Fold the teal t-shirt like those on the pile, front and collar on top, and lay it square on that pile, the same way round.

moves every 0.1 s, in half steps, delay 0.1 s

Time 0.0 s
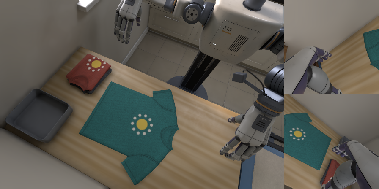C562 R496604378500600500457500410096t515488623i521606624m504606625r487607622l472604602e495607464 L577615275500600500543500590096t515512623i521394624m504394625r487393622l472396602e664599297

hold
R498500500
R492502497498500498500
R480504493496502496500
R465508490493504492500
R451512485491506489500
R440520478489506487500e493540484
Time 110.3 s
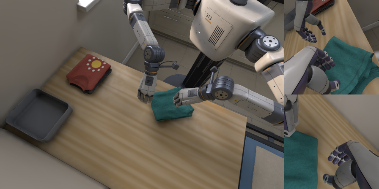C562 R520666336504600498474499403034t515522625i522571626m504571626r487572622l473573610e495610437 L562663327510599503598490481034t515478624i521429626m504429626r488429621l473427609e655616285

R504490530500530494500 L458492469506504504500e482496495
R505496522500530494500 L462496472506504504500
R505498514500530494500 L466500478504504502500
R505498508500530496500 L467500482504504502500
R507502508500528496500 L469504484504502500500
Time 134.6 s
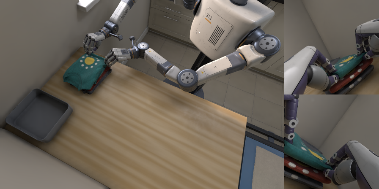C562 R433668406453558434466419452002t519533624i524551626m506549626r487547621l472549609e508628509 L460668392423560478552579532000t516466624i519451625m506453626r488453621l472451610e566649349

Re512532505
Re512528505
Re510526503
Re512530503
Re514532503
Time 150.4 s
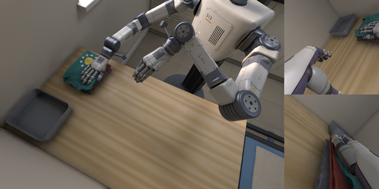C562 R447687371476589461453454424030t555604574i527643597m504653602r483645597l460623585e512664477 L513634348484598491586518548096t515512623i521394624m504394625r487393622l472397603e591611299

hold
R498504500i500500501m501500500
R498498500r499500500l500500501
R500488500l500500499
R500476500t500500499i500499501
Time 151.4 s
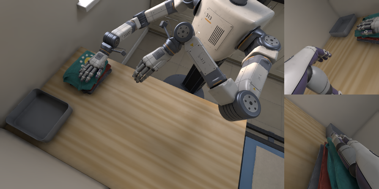C562 R447676371476589462453455424030t555604574i527643598m505654602r482645597l460621588e510661478 L513634348484598491586518548096t515512623i521394624m504394625r487393622l472397603e591611299

R509452511
R513452517502502500500
R517454519
R519456521
R520460523
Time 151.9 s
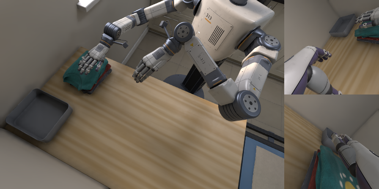C562 R450664375475589463452455424030t555604574i527643597m505654602r483645597l460621588e508657482 L513634348484598491586518548096t515512623i521394624m504394625r487393622l472397603e591611299

R520464523502502498500
R520464523
R524466522504500498500
R526468524504500496500
R526468526
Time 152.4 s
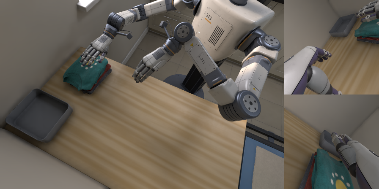C562 R455655380476590464451457424030t555604574i527643597m505654602r483645597l460621588e508654487 L513634348484598491586518548096t515512623i521394624m504394625r487393622l472397603e591611299

R528470528504502498500
R530474528
R532474528504500498500
R532476530504500496500
R530478528
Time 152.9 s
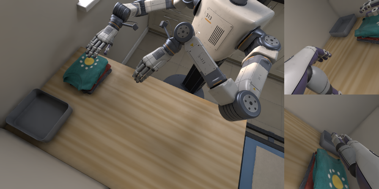C562 R463648388478592467449460423030t555604574i527643597m505654602r483645597l460621588e508650494 L513634348484598491586518548096t515512623i521394624m504394625r487393622l472397603e591611299

R526484524
R521490519502500498500
R515494513
R506498506
hold
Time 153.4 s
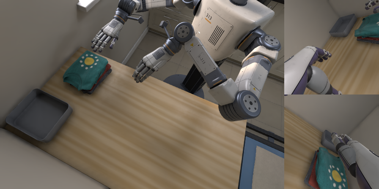C562 R469645393479593468449462423030t555604574i527643597m505654602r483645597l460621587e509647498 L513634348484598491586518548096t515512623i521394624m504394625r487393622l472397603e591611299

hold
hold
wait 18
Rl500502498
hold
hold
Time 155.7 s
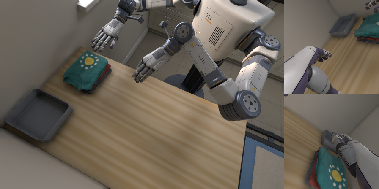C562 R469645393479593468449462423030t555604574i527643597m505654602r483645597l460622586e509647498 L513634348484598491586518548096t515512623i521394624m504394625r487393622l472397603e591611299

Rl500501498
hold
Rl500499500
Rl500499501
hold
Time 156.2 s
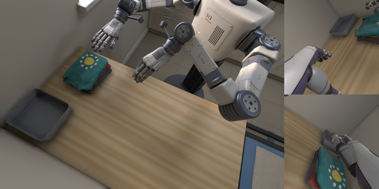C562 R469645393479593468449462423030t555604574i527643597m505654602r483645597l460624584e509647498 L513634348484598491586518548096t515512623i521394624m504394625r487393622l472397603e591611299

hold
hold
hold
hold
hold
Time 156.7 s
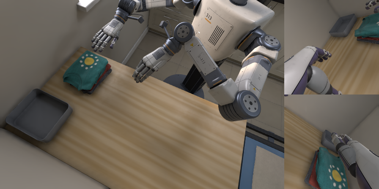C562 R469645393479593468449462423030t555604574i527643597m505654602r483645597l460623585e509647498 L513634348484598491586518548096t515512623i521394624m504394625r487393622l472397603e591611299

hold
hold
hold
hold
hold
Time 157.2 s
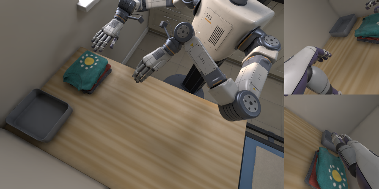C562 R469645393479593468449462423030t555604574i527643597m505654602r483645597l460623585e509647498 L513634348484598491586518548096t515512623i521394624m504394625r487393622l472397603e591611299

done
